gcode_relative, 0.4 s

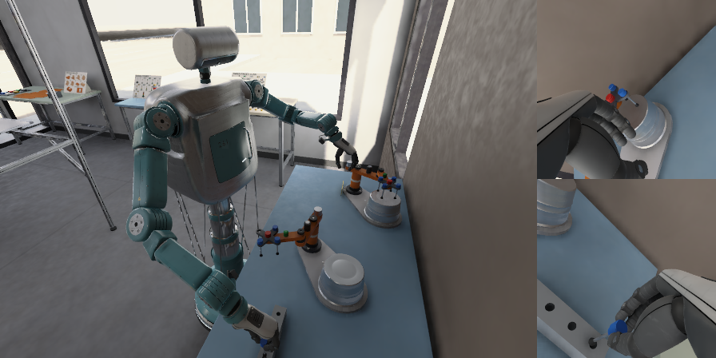R 533 -397 123, 0 0 -100, 96 28 0, 12, tips 16 32 124, 21 61 125, 4 57 126. L 449 390 254, 0 0 -100, -98 -21 0, 31, tips 15 -24 124, 22 -70 126, 4 -70 125. Base. Camera 761 -677 852, -49 70 -53, 83 56 -3

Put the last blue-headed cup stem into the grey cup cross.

T1 G91 G1 X-28.2 Y37.4 Z68.4 A-0.1 B0.2 C9.4 S0.0
T1 M100 (thumb) 0.7 2.8 -0.8
T1 M100 (index) 0.4 -2.2 -0.3
T1 M100 (middle) 0.2 -1.2 -0.3
T2 G91 G1 X0.0 Y0.0 Z0.0 A0.0 B0.0 C0.0 S31.4
